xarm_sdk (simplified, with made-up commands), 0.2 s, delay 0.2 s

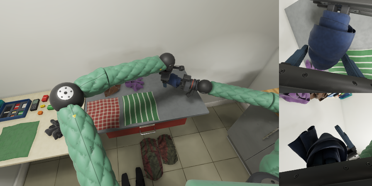R 746 -190 988, 59 81 5, -81 58 8, 4. L 764 -171 982, 28 -20 -94, -76 55 -34, 90. Base. Camera 145 148 1645, 64 -13 -75, -28 -96 -7
right.set_servo_cartesian([746.1, -190.5, 988.3, 59.4, 84.8, 113.5])
right.set_gripper_position(31)
left.set_servo_cartesian([764.1, -171.2, 981.7, -160.0, 0.2, -125.9])
left.set_gripper_position(696)
base.move(0.0, 0.0, 0.0)

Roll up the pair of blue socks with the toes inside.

right.set_servo_cartesian([746.1, -190.4, 988.3, 59.7, 84.7, 113.8])
right.set_gripper_position(0)
left.set_servo_cartesian([767.6, -173.6, 973.9, -160.2, -0.3, -125.9])
left.set_gripper_position(673)
